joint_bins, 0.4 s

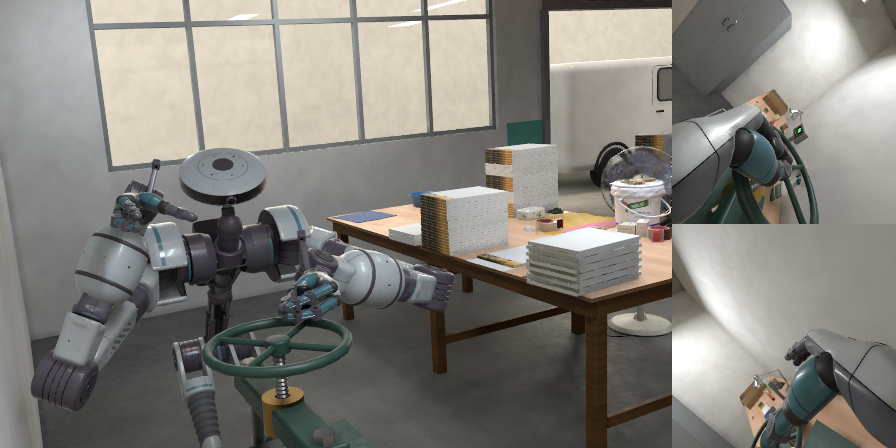R joints 95 37 -7 143 22 -114 109, 616 -270 1371, 88 43 -20, 46 -88 14, 119, tips 21 -14 152, 30 130 154, 6 130 155. L joints 107 34 -65 113 18 -54 148, 833 -89 1194, 44 -89 -10, -90 -44 5, 0, tips 20 -49 153, 28 -61 154, 6 -57 152. Torso joints 352. Camera 2038 -535 1596, -89 41 -19, 43 90 -7

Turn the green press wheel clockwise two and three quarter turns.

127 128 128 128 128 129 128 255 128 128 128 128 128 128 128 128 128 138 117 122 76 141 162 114 0 128 128 128 128 128 128 128 128 128 128
